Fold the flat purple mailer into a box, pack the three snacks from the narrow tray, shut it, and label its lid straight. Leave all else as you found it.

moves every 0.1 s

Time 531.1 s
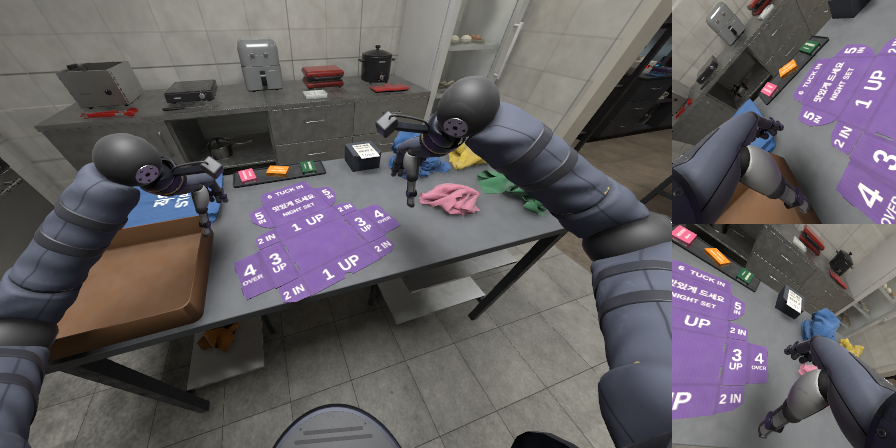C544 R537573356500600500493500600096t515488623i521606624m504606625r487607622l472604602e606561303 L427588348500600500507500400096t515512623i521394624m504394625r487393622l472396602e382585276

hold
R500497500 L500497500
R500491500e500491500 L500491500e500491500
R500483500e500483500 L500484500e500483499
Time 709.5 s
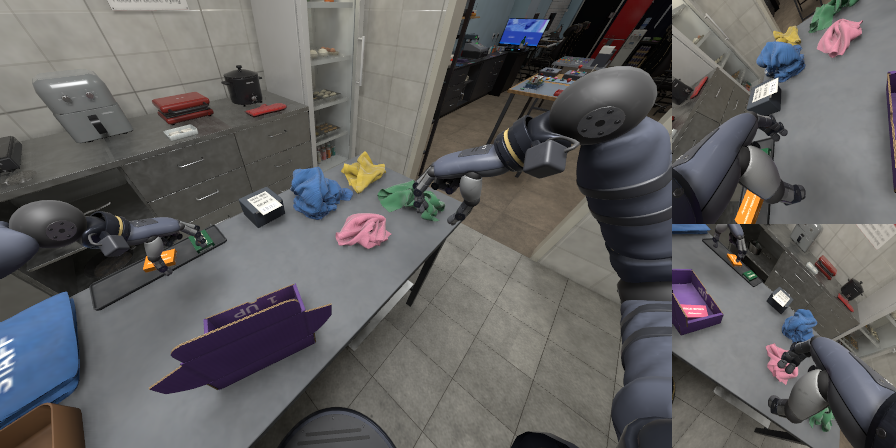C544 R546568328500600500424500565041t515519624i523575625m506575625r490541566l479539559e618573289 L406607333506600500461502408076t515499624i524408625m506408626r490460566l478461559e361556238

L464502517500482502500
L464504517500482502500
L465507516499482502500e500498506
L465509516499481502500
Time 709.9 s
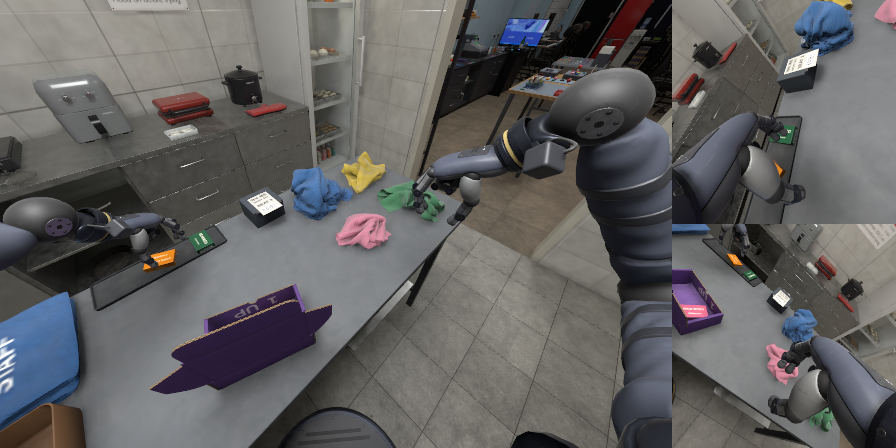C544 R546568328500600500424500565041t515519624i523575625m506575625r490541566l479539559e618574289 L390610340504600500488500401076t515499624i524408625m506408626r490460566l478461559e361556240

L465510517500481502500
L465513517500482502500
L465514517500482502500
L465514517500481502500
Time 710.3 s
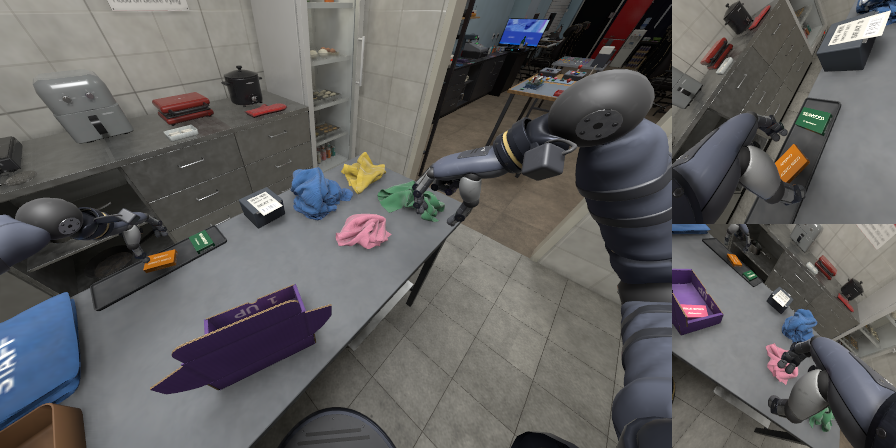C544 R546568328500600500424500565041t515519624i523575625m506575625r490541566l479539559e618574288 L374615348502600500517500401076t515499624i524408625m506408626r490460566l478461559e362558244

L465514517500481502500
L467513515500483502500e504503518
L480508509500490501500e502500510
hold
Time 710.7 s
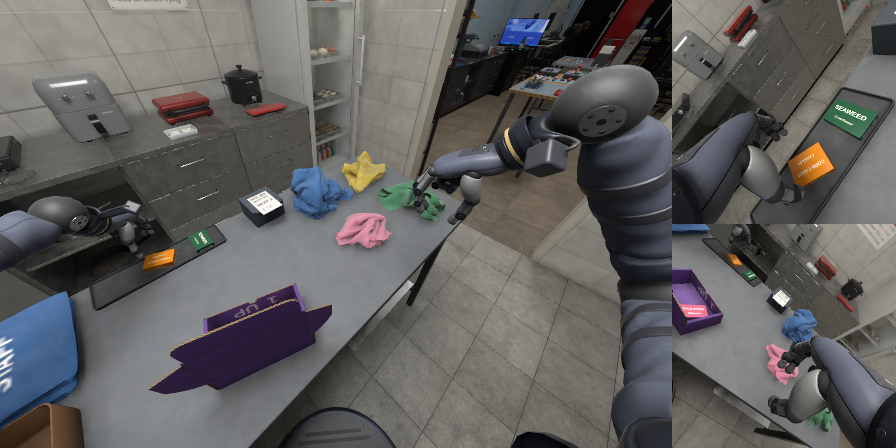C544 R546567328500600500424500565041t515519624i523575625m506575625r490541566l479539559e618573289 L363619353500600500537500407076t515499624i524408625m506408626r490460566l478461559e364557251

hold
hold
hold
hold
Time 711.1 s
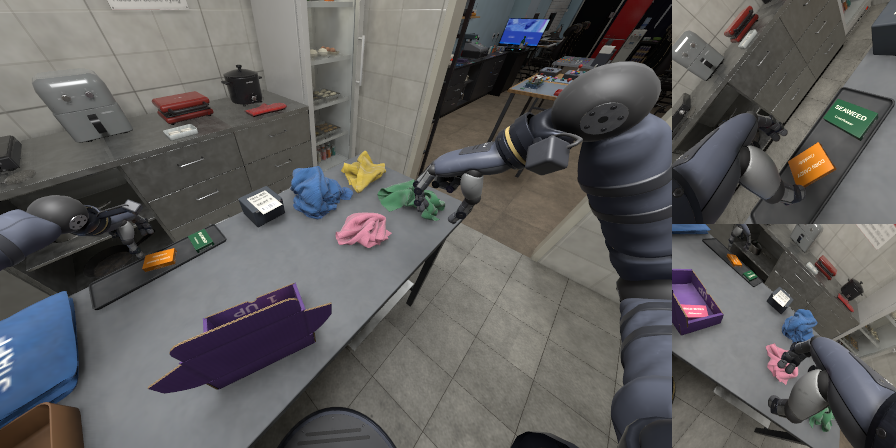C544 R546567328500600500424500565041t515519624i523575625m506575625r490541566l479539559e617573289 L363618353500600500536500407076t515499624i524408625m506408626r490460566l478461559e363558251

L500516501500499500500
L500531501
L500534501
L500529501
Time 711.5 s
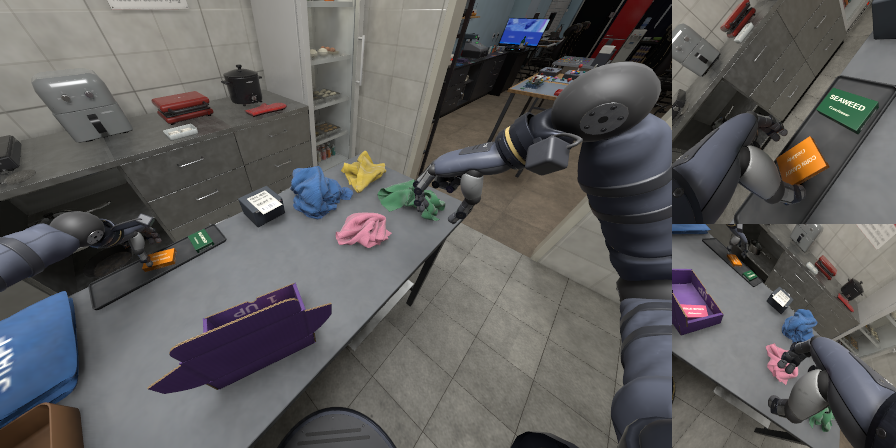C544 R546567328500600500424500565041t515519624i523575625m506575625r490541566l479539559e617573289 L363630353500600500537500407076t515499624i524408625m506408626r490460566l478461559e364560253

L500524500
L501519499
L501511499
L500503500
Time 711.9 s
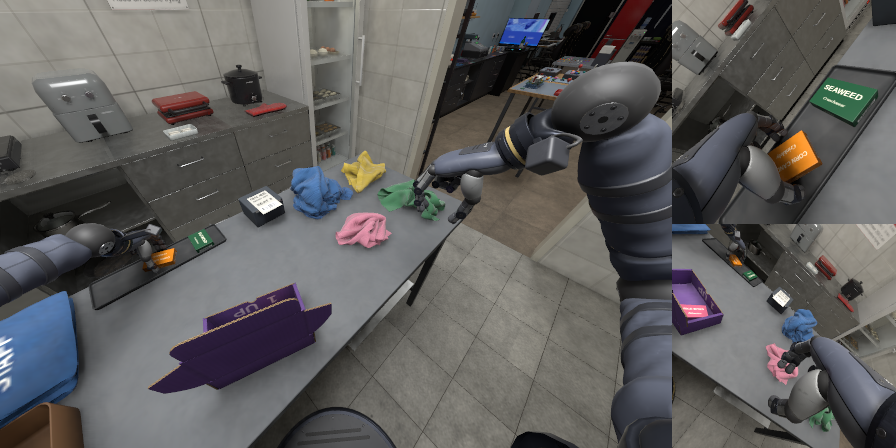C544 R546567328500600500424500565041t515519624i523575625m506575625r490541566l479539559e617573289 L363637354500600501537501407076t515499624i524408625m506408625r490460566l478461559e365563255

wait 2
Lt500490500i500508500m500508500
Lt500487500i500512500m500512500
Lt500487500i500511500m500512500
Lt500490500i500511500m500511500
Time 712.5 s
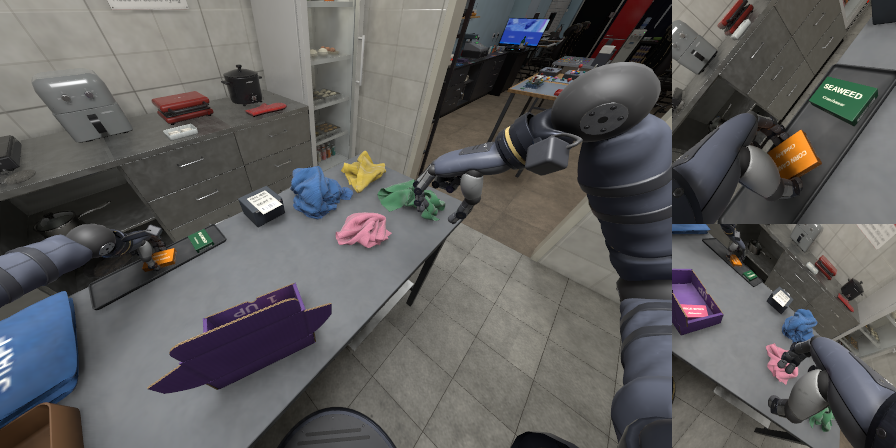C544 R546567328500600500424500565041t515519624i523575625m506575625r490541566l479539559e617573289 L363637353500600500537500407054t515488624i524418626m506418625r490460566l478461559e365563254

Lt500497500i500501500m500501500
Lt500493499i500502499m500502499r500499498l501499498
Lt501488499i499502500m500502499r500500497
Lt501490499i499504500m500504499l501500497
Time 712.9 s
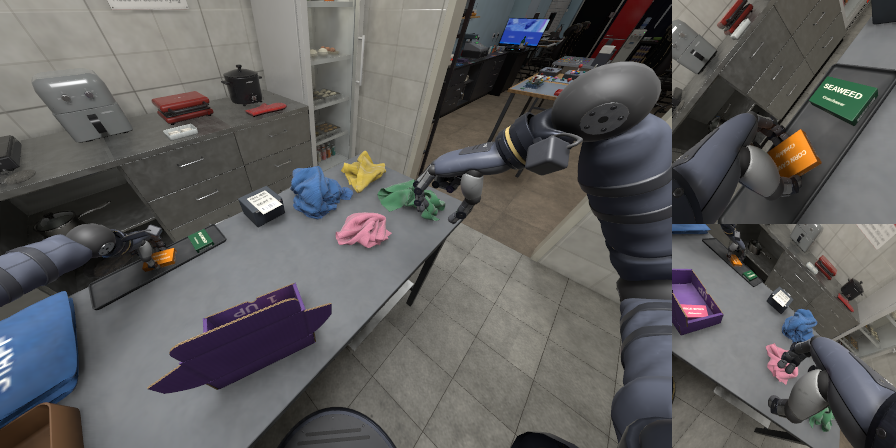C544 R546567328500600500424500565041t515519624i523575625m506575625r490541566l479539559e617573289 L363637353500600500537500407051t515485624i524419625m506419625r490459564l479460558e365563254

Lt501489499i499507500m500507499r500500497l501500497
Lt500490499m500508499r500500497
L500500500r500500497l500500498
L500501500t500489499r500500497l500500498
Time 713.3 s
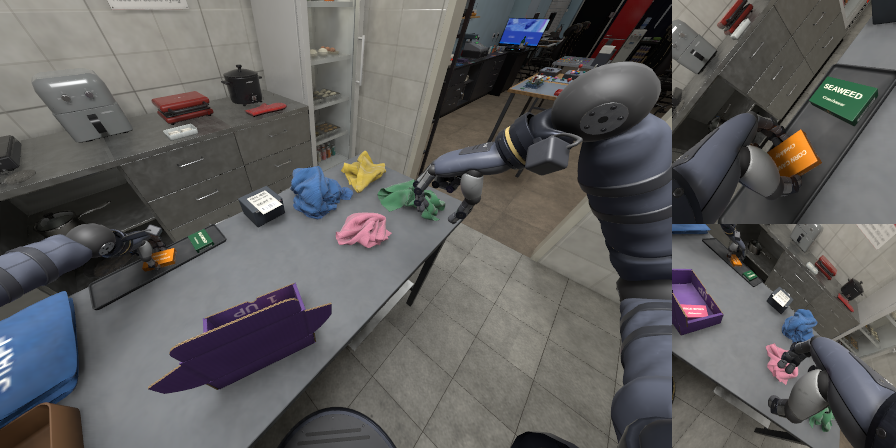C544 R546567328500600500424500565041t515519624i523575625m506575625r490541566l479539559e617573289 L363637353500600500537500407050t515485624i523420626m506420625r490460561l479460555e365563255

L500502500
Li500506499m500506499r500499497l500499498
L500502500
hold
Lr499499499l500499499
hold
hold
Lr500499499l500499499
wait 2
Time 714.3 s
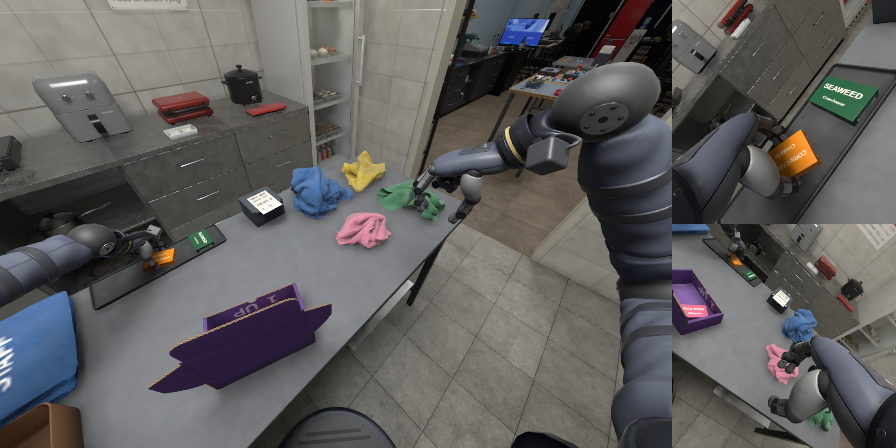C544 R546567328500600500424500565041t515519624i523575625m506575625r490541566l479539559e617573289 L363637354500600500537500407050t515485624i524420625m506420625r490458556l478458551e365563255

L500484500
L500466499
L501457499
L505457497500502500500
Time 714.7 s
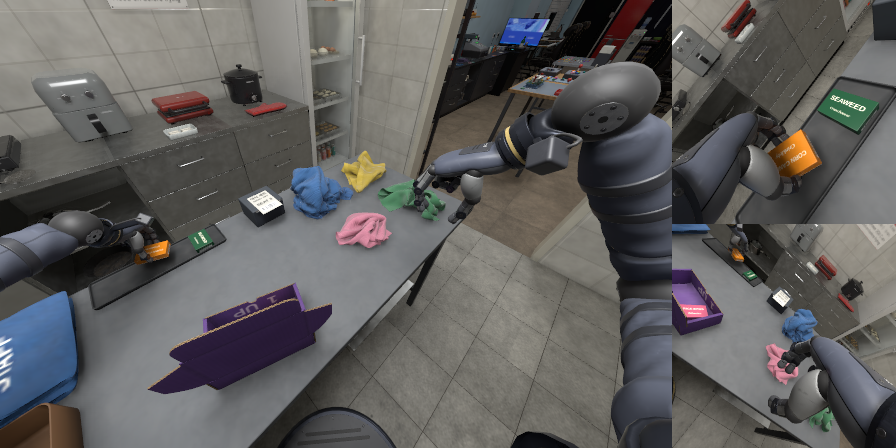C544 R546567328500600500424500565041t515519624i523575625m506575625r490541566l479539559e618573289 L363626353500600500537500407050t515486625i524420625m506420625r490458556l478458551e364560252

L512461492499507500500e496486488
L520469486498513500500
L524481483498516500500
L527491481498518500500
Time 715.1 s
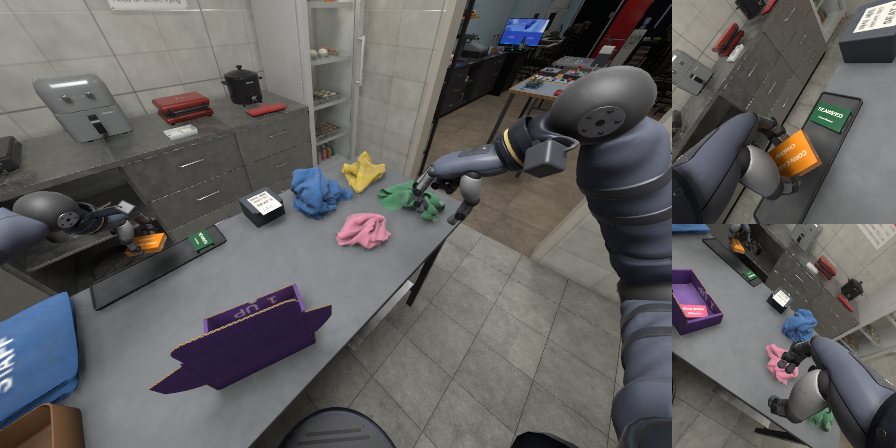C544 R546568328500600500424500565041t515519624i523575625m506575625r490541566l479539559e618573289 L371613348499600498521499402050t515486625i524420625m506420625r490458556l478458551e362556246

L528496481499518500500
L527498481499518500500
L526498481498518499500
L527498481498518499500
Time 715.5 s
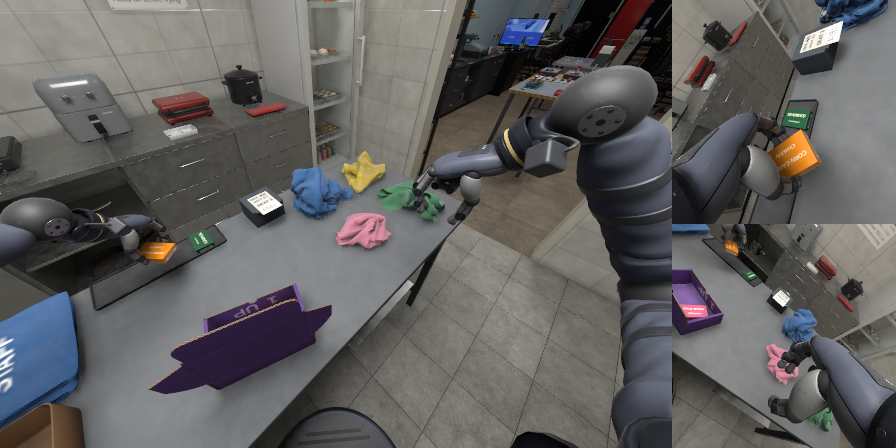C544 R546568328500600500424500565041t515519624i523575625m506575625r490541566l479539559e618573289 L383611339499600497493497400050t515486625i524420625m506420625r490458556l478458551e361555240

L527499481498518500500
L527499481498518500500
L526498481498518500500
L527499481498518500500
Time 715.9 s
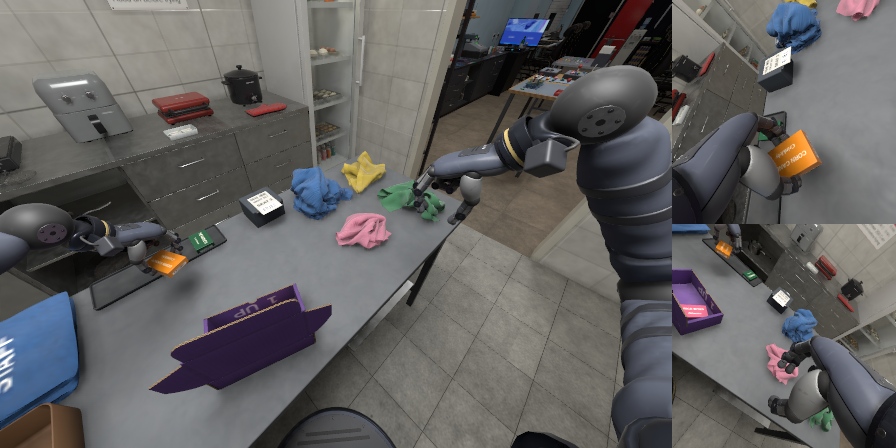C544 R546568328500600500424500565041t515519624i523575625m506575625r490541566l479539559e618573289 L395611331497600495466494406050t515486625i524420625m506420625r490458556l478458551e361555236

L528500481498518499500
L527500481498518499500
L527501481498518500500
L528501480498518500500
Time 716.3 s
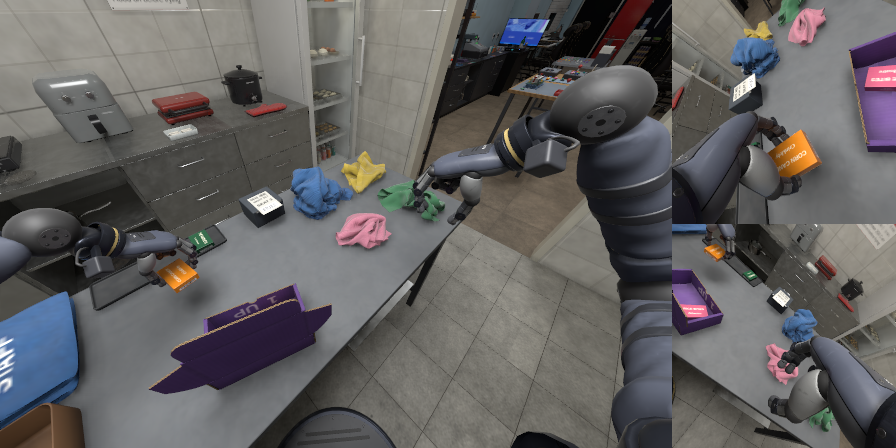C544 R546568328500600500424500565041t515519624i523575625m506575625r490541566l479539559e618573289 L407611322495600493441492420050t515486625i524420625m506420625r490458556l478458551e361555235

L528502480498518500500
L528503481498518500500
L528503481498518500500
L527504481498518500500
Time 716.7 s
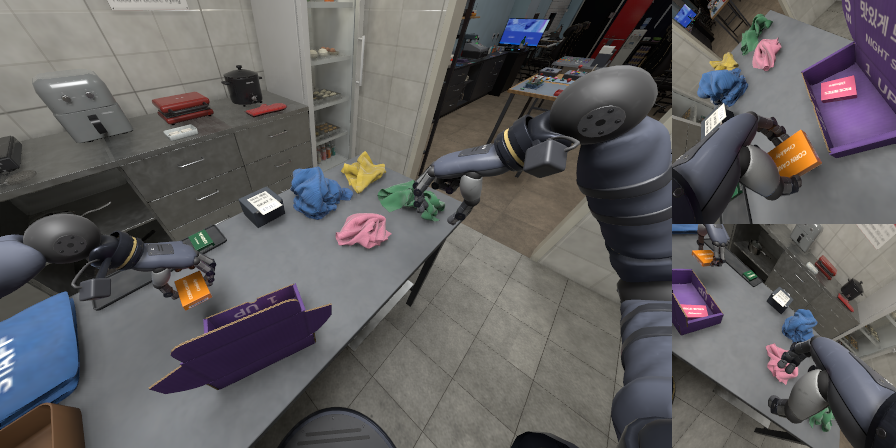C544 R546568328500600500424500565041t515519624i523575625m506575625r490541566l479539559e618573289 L420612313493599493421490439050t515486625i524420625m506420625r490458556l478458551e361556238

L527505480498518499500
L528506481498518499500
L528506481498518500500e502502516
L527506481498518500500e503502517
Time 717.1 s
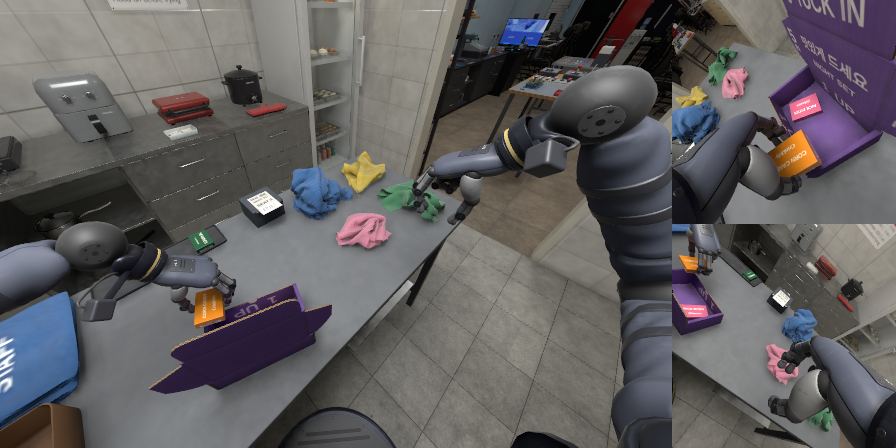C544 R546568328500600500424500565041t515519624i523575625m506575625r490541566l479539559e618573289 L432615305491599492407489464050t515486625i524420625m506420625r490458556l478458551e362557243

L527506481498518500500e503503518
L526506481499516500500e505503519
L516503488499510500500
hold
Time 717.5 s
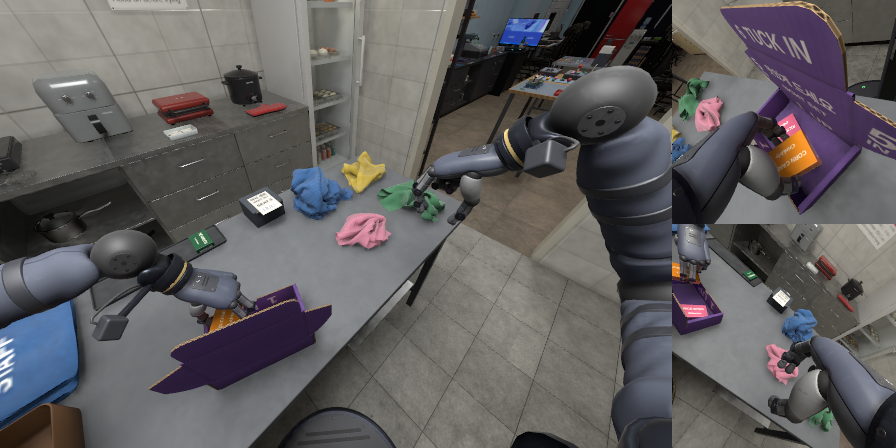C544 R546568328500600500424500565041t515519624i523575625m506575625r490541566l479539559e617573289 L442617298489599493402488486050t515486625i524420625m506420625r490458556l478458551e363558250

hold
hold
hold
L503513499t501488498r500499499
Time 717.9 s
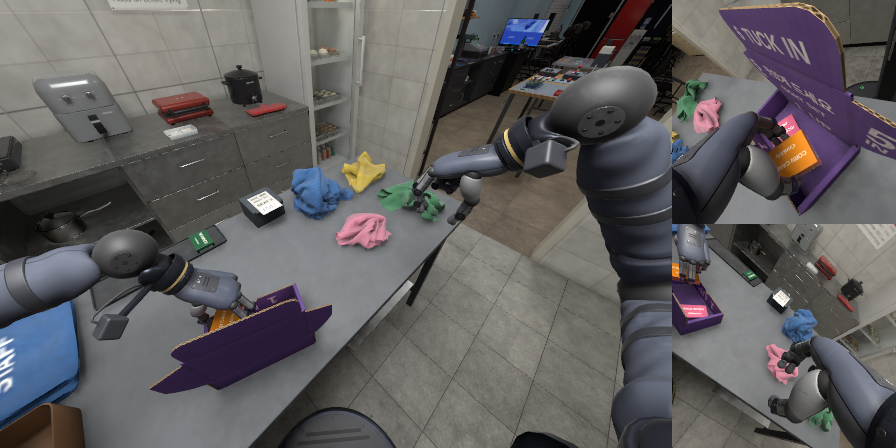C544 R546568328500600500424500565041t515519624i523575625m506575625r490541566l479539559e618573289 L442617298489599492402488486050t515486625i524420625m506420625r490458556l478458551e363558250

L505527498500501500500
L505532498
L504530498500501500500
L502524498500501500500
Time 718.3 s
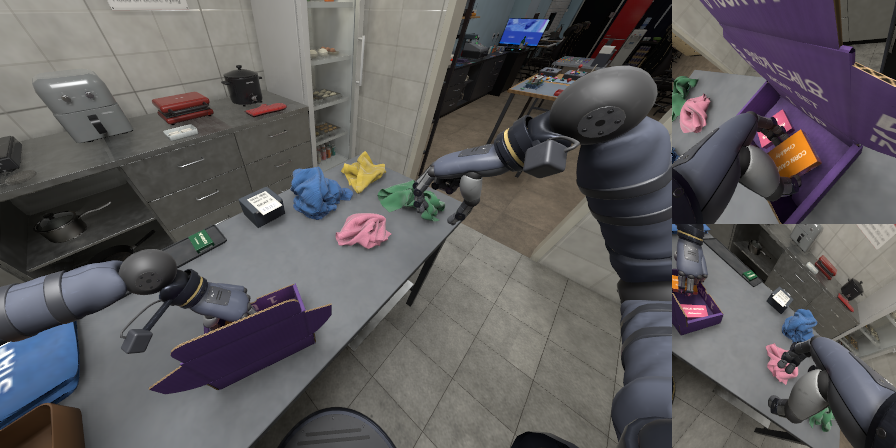C544 R546568328500600500424500565041t515519624i523575625m506575625r490541566l479539559e618573289 L444630297489599492402488487050t515485624i524420625m506420625r490457556l478458551e365562253

L501519499
L501516500
L500513500
L500507500
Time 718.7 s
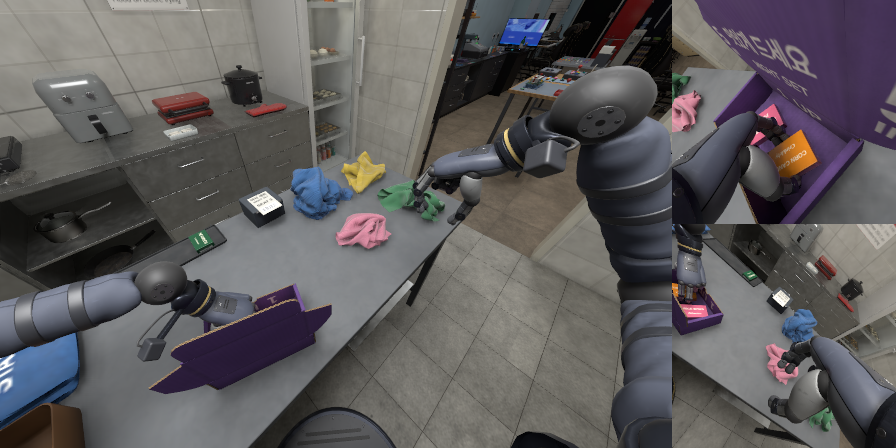C544 R546568328500600500424500565041t515519624i523575625m506575625r490541566l479539559e618573289 L444637297489599492401488488050t515486624i524420625m506421625r490457555l478458551e365565255

hold
hold
Lt501494500i500502500m500503500
L500501500t500499500i500500501m500501500
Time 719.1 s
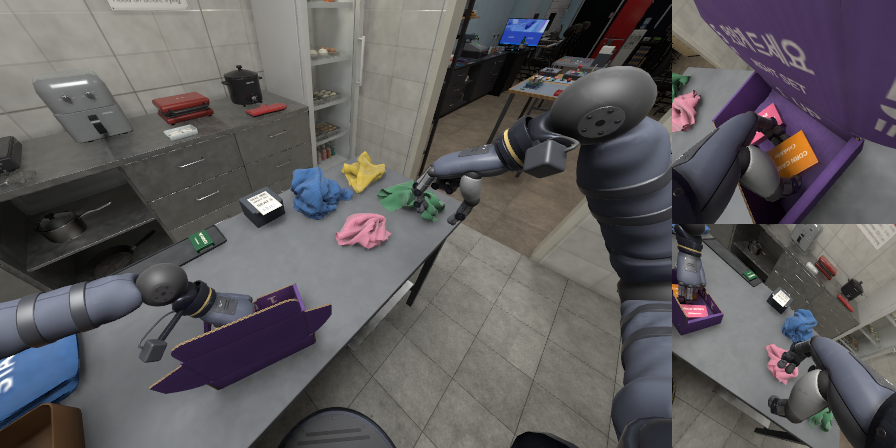C544 R546568328500600500424500565041t515519624i523575625m506575625r490541566l479539559e618573289 L444638297489599492401488488051t515486624i524420625m506421625r490457555l478458551e365565255

Lt500501500i500498500m500498500
Lt500502500i500497500m500497500
Lt500503500i500496500m500496500
Lt500505500i500496500m500495500r500501502l500501501
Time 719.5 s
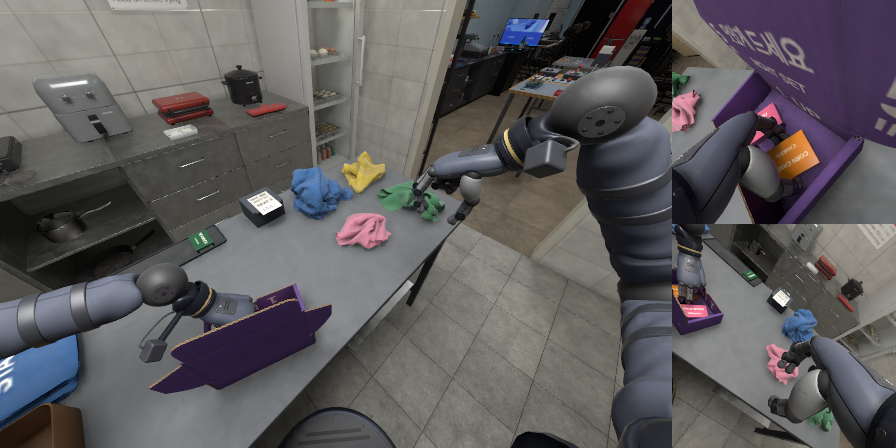C544 R546568328500600500424500565041t515519624i523575625m506575625r490541566l479539559e618573289 L444638297489599492401488488057t515489624i524417626m506417625r490457556l478458551e365565255

Lt500504500m500497500r500502506l501502505
Lt500502500r500501504l500502503
Lr500502504l501502506
Lr500501505
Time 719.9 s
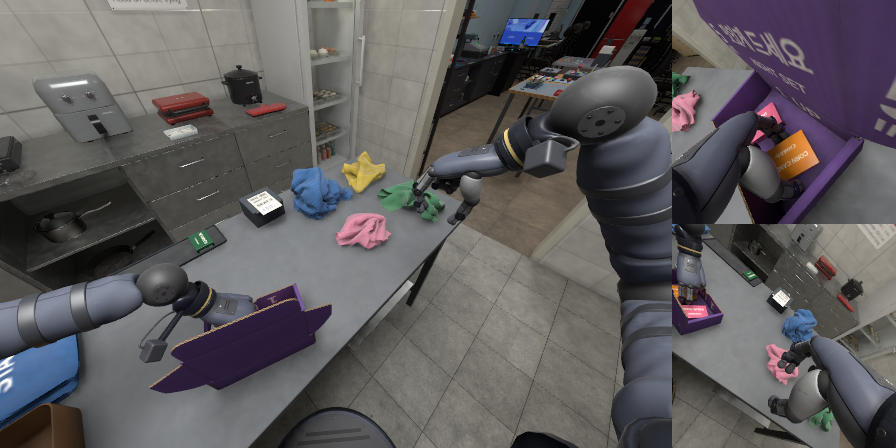C544 R546568328500600500424500565041t515519624i523575625m506575625r490541566l479539559e618573289 L444638297489599492401488488062t515492624i524415626m506415625r490459561l478461556e365565255

Ll501501504
Lr500499503
Lr500500502l500500501
Ll500500501
hold
L500495500t500507500i500493500m500493500
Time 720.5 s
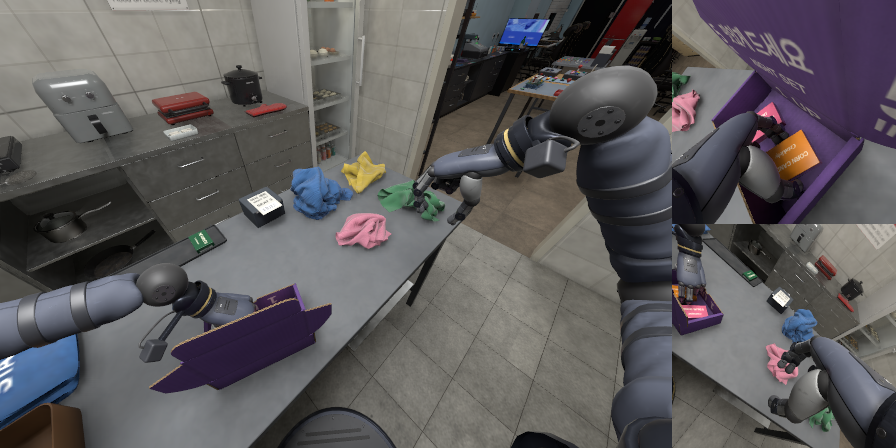C544 R546568328500600500424500565041t515519624i523575625m506575625r490541566l479539559e618573289 L444638297489599492401488488062t515492624i524415626m506415625r490460566l479461560e365565255

L500486500
L499476501
L499468503t500502500
L496463507
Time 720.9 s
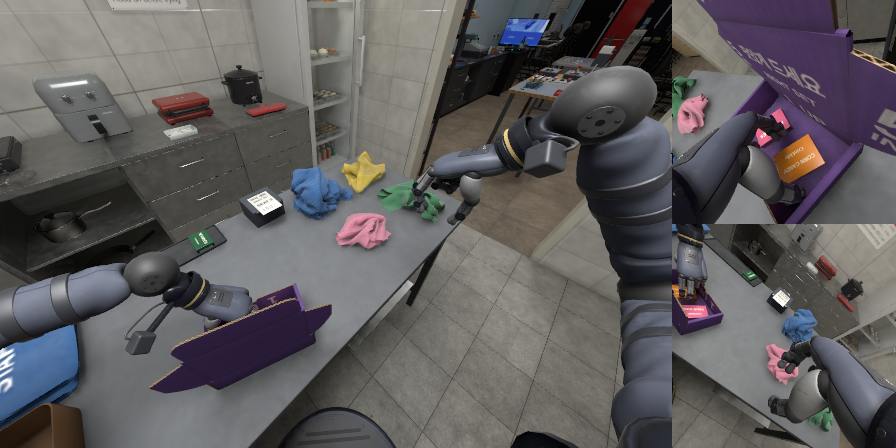C544 R546568328500600500424500565041t515519624i523575625m506575625r490541566l479539559e618573289 L444628297489599492401488488075t515499624i524408626m506408625r490460566l479461560e364562253

L491461513500498499500
L484466522501496499500
L477476532501493499500
L472484538501491499500e500492502
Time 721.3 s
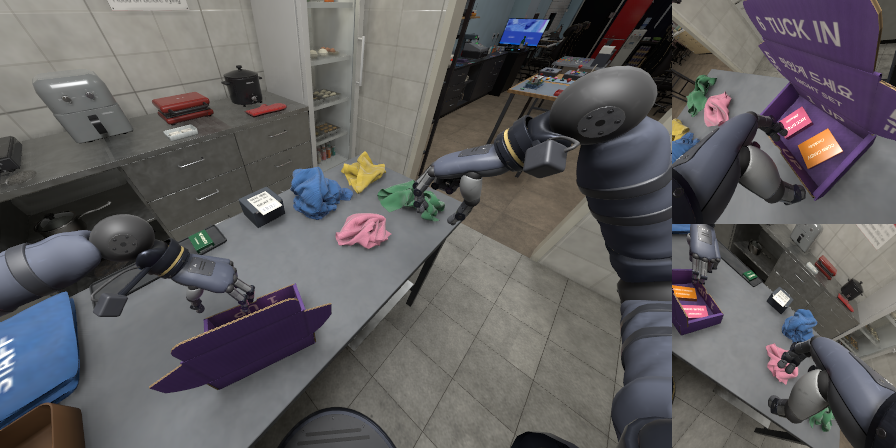C544 R546568328500600500424500565041t515519624i523575625m506575625r490541566l479539559e618573289 L437614307491599493402490482076t515499624i524408626m506408625r490460566l479461560e364558252

L469488540502490499500
L469489540502490499500
L469490540502490499500
L469492541502490499500
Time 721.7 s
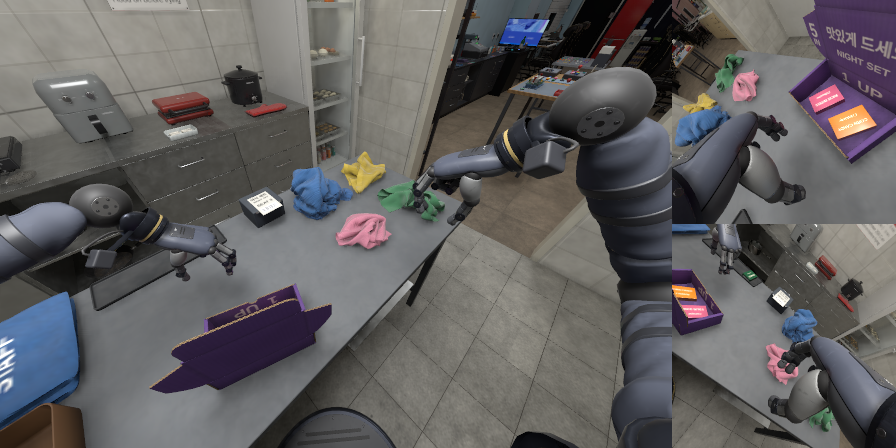C544 R546568328500600500424500565041t515519624i523575625m506575625r490541566l479539559e618573289 L424609325494600494406492467076t515499624i524408626m506408625r490460566l479461560e364557254

L469494541502489499500
L468497541502489500500
L468501541502490500500
L469505540502490499500e508501520
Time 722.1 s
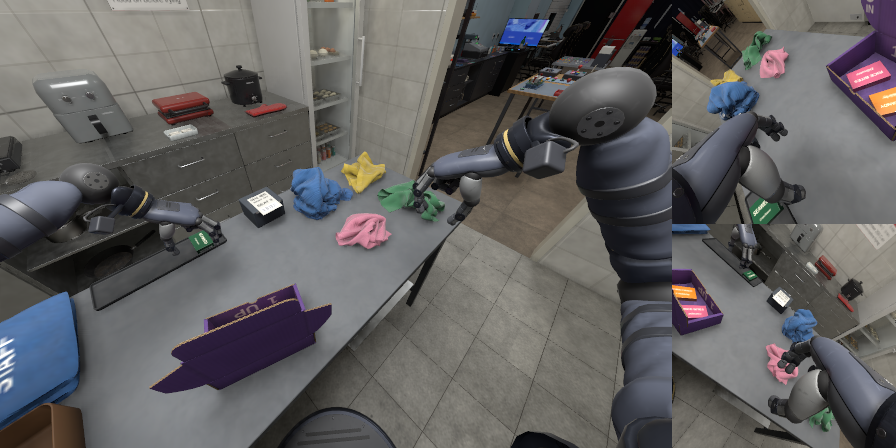C544 R546568328500600500424500565041t515519624i523575625m506575625r490541566l479539559e618573289 L410607343496600496413495452076t515499624i524408626m506408625r490460566l479461560e367558261

L469509540502490499500e509501519
L469513540503490499500
L471518539502490499500
L471520538502490500500
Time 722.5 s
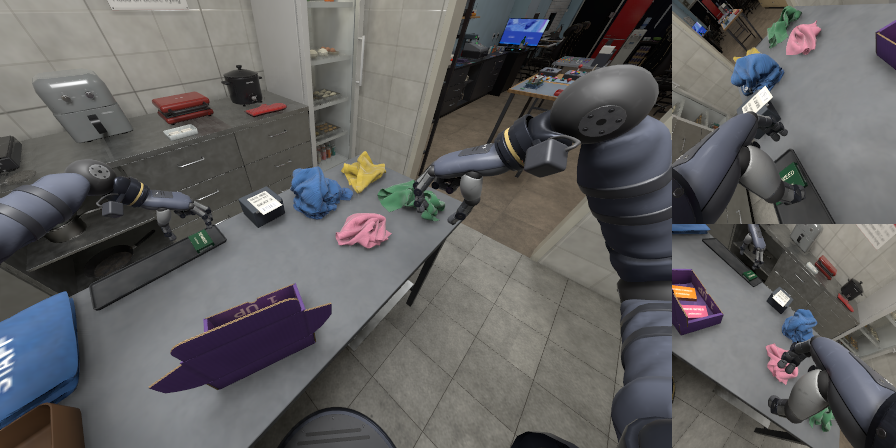C544 R546567328500600500424500565041t515519624i523575625m506575625r490541566l479539559e618573289 L396612361500600498421498439076t515499624i524408626m506408625r490460566l479461560e372560271

L471521538502490500500
L478516529502493500500
L490508513
L498501503501499501500
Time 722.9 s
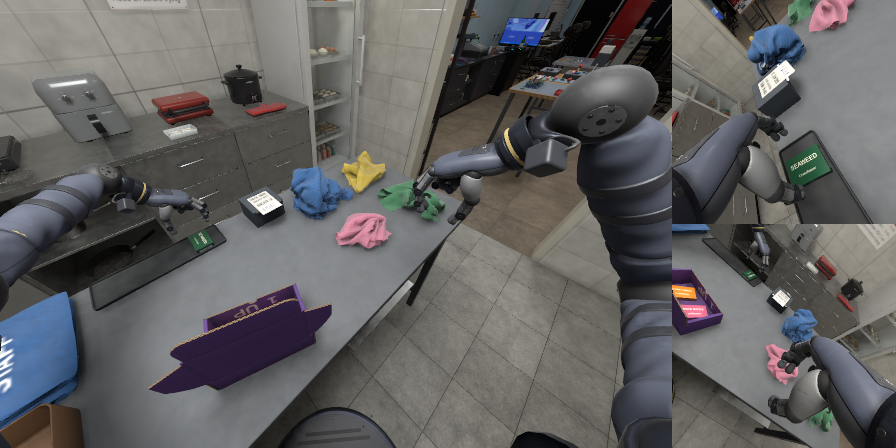C544 R546567328500600500424500565041t515519624i523575625m506575625r490541566l479539559e618573288 L387619372501600499427500431076t515499624i524408626m506408625r490460566l479461560e379564281

hold
hold
L500516501500501500500
L500532503
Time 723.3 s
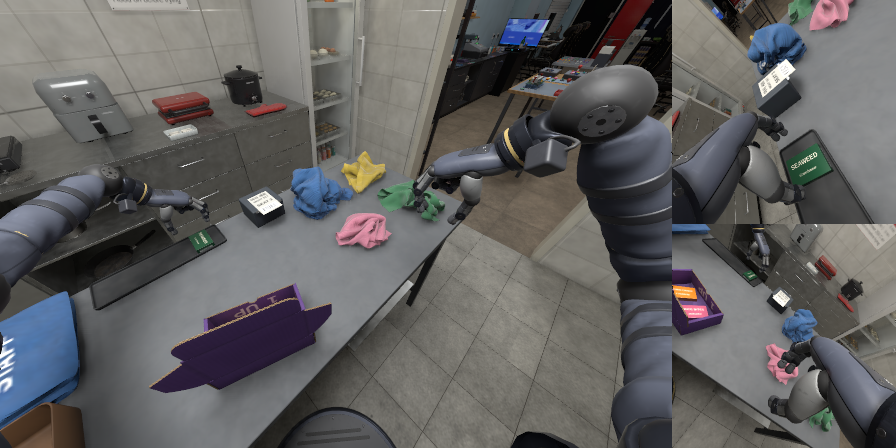C544 R546567328500600500424500565041t515519624i523575625m506575625r490541566l479539559e617573289 L387621373500600500428500431076t515499624i524408626m506408625r490460566l479461560e380565282

L500535502500501500500
L500529501e508510506
L500524500
L501519500
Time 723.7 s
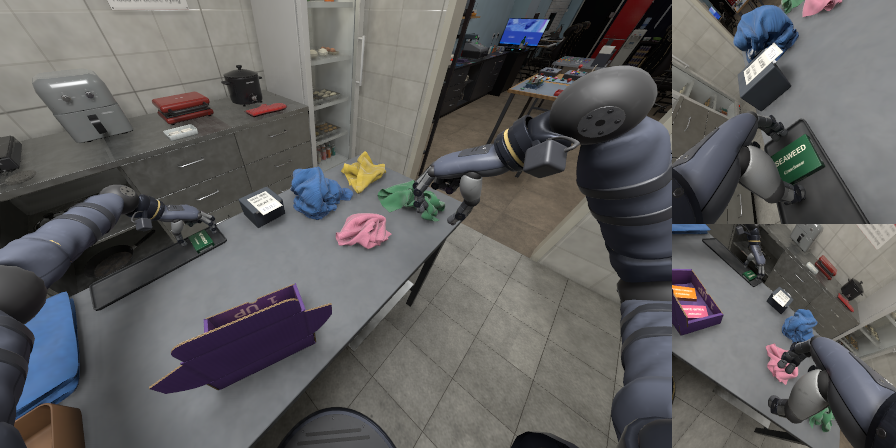C544 R546568328500600500424500565041t515519624i523575625m506575625r490541566l479539559e618573289 L387635373500600500427500432076t515499624i524408626m506408625r490460566l479461560e384571285

L501511500
hold
hold
hold
hold
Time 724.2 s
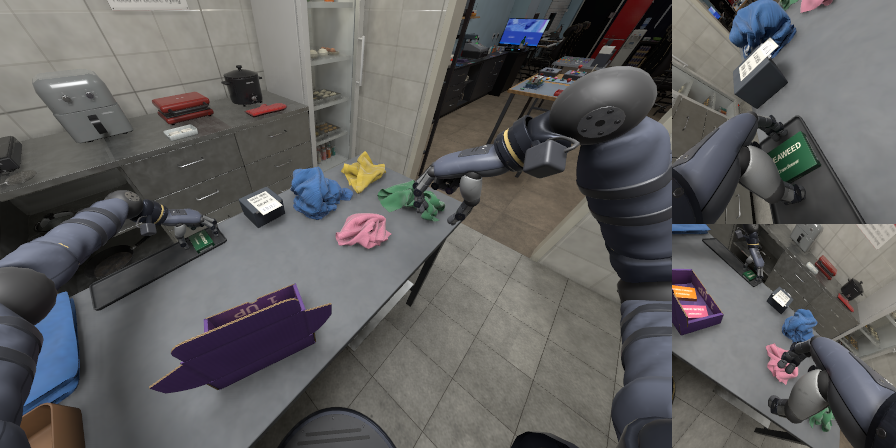C544 R546568328500600500424500565041t515519624i523575625m506575625r490541566l479539559e618573289 L387638374500600500427500432076t515499624i524408626m506408625r490460566l479461560e385572285

L499500500500501500500t500496500i500504500m500504500
Lt500488500i500511500m500512500
Lt500488500i500511500m500512500
Lt500489500i500511500m500512500
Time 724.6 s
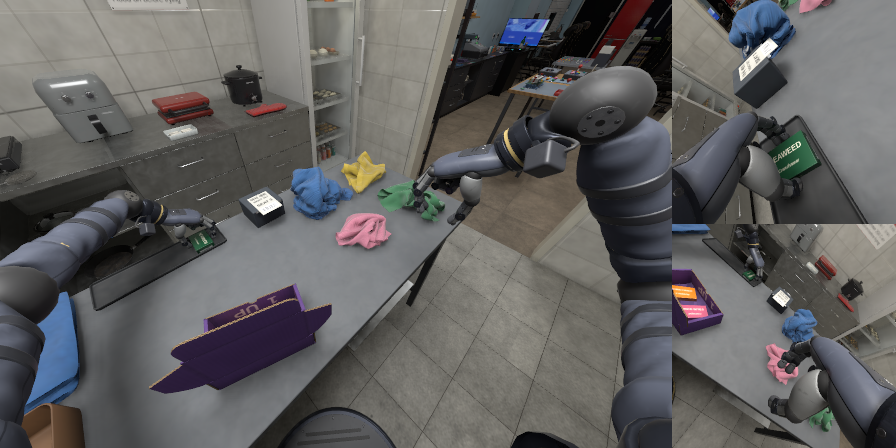C544 R546568328500600500424500565041t515519624i523575625m506575625r490541566l479539559e618573289 L387638374500600500426500432055t515488624i524418626m506419625r490460566l479461560e385572286

Lt500496500i500505500m500505500
Lt500502500i500505500m500499500
Lt500497500i499501500m500501500
Lt500492499i499502499m500503499r500500498l500499498
